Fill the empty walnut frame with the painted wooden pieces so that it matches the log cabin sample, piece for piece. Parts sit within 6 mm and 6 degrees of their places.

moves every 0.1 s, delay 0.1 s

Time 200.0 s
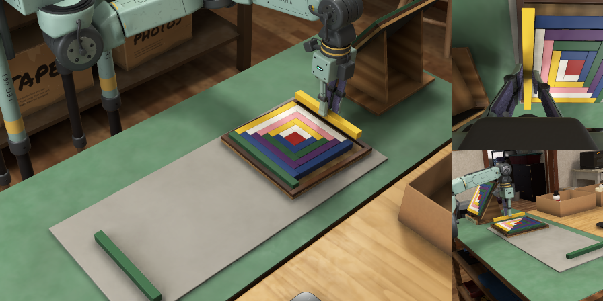C541 R561721546500600500421500438017e497677608

hold
hold
R500506500
R499512500
R498511499
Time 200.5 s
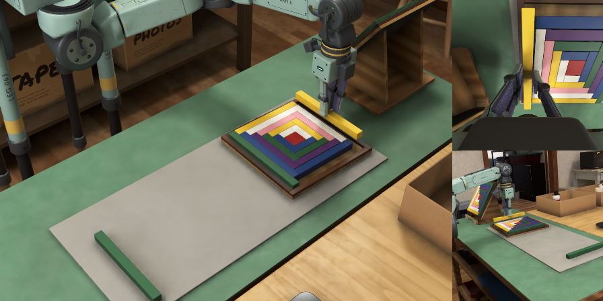C541 R561722546500600500421500438017e497678608

R497504497
R497501497
R499502499
R500504500
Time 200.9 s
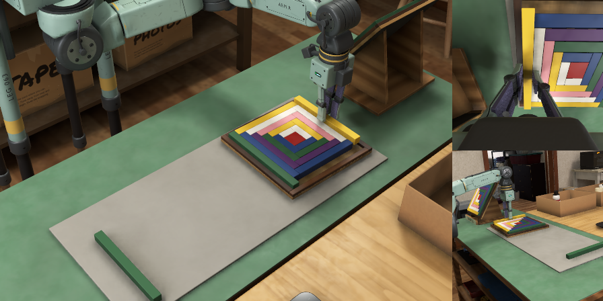C541 R560725545501600500421500438017e497679608

R500505500
R499503501
R498501502
R498500502
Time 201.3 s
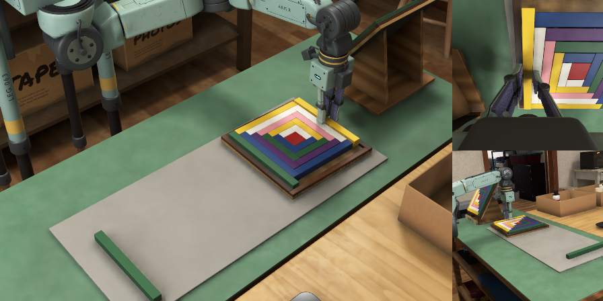C541 R560727545500600500421500438017e497680609

R499500501500500500510
R500500500500500501507
hold
hold
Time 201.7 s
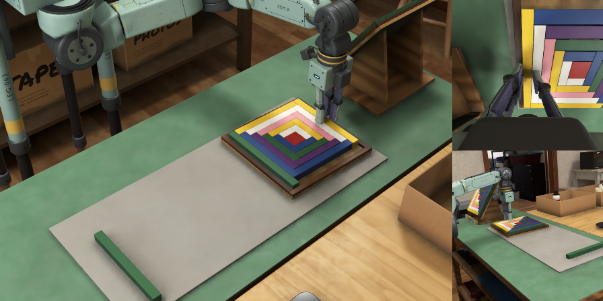C541 R560727546500600500421500439022e497680609

R500498500e499494500
R500492500
R498485499
R490487491
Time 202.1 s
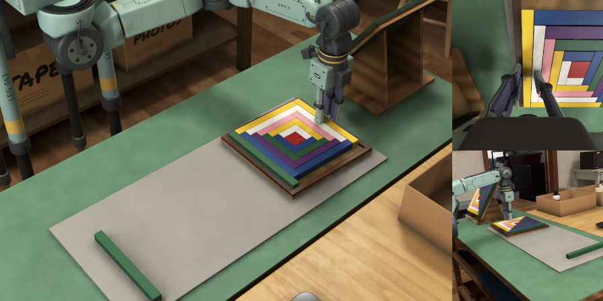C541 R560725546500600500421500438024e497679609

R481493481
R470498470
R463499462500499500500e502496494
R461499460e503494491
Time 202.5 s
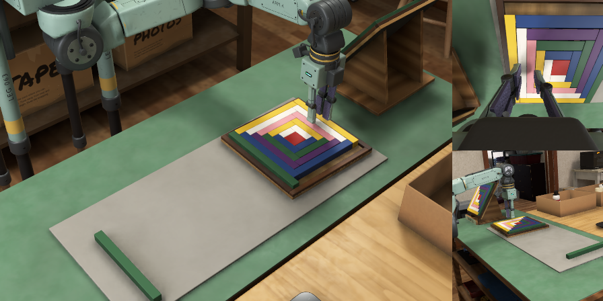C541 R553722539500600500421500438024e497677608

R460500460e505495487
R460500460e506497484
R460500459e507497481
R461500460e507497479
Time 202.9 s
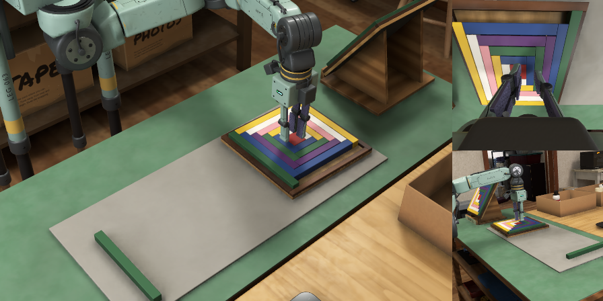C541 R536722522500600500422500438024e499675603

R460500460e508496474
R460500459e507495473
R462499460
R461500461500499500500
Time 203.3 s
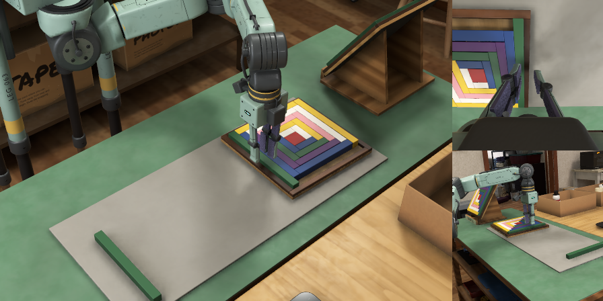C541 R518722504500600500422500438024e502673590

R460500460e506497465
R460500460e504494464
R461500460e502494462
R461500460e500494459
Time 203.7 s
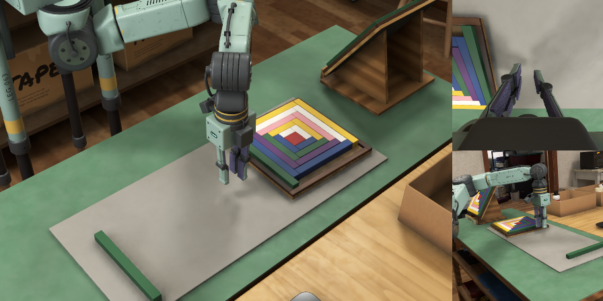C541 R503722489501600501422501437024e504671579

R460500459e499496458
R460500460499499501500e497497458
R460500460e494497456
R461500460e491496455
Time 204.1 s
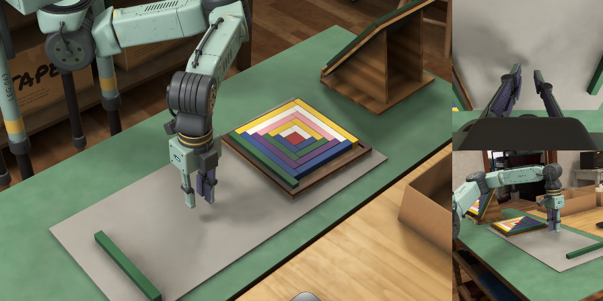C541 R486722473500600500423500437024e503669561

R461500460e489497454
R460502460e487499455
R461504461e484501454
R466506466e484502460
